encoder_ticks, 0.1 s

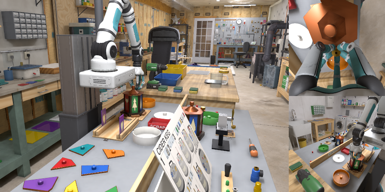R joints -82 23 129 -1 34 -34, 115 365 179, 0 -11 -99, -45 89 -10, 18, tips 0 -19 147, 16 -7 146, 10 11 145, -10 14 146, -18 -7 146. Torso joints 791. Base. Camera 661 -1177 554, -29 92 -26, 95 30 1
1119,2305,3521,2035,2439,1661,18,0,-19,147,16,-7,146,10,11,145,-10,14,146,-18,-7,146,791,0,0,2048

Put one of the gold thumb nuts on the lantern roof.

1120,2309,3519,2028,2443,1963,4,0,-6,139,6,1,140,-1,-3,135,-7,2,140,1,-3,135,791,0,0,2048
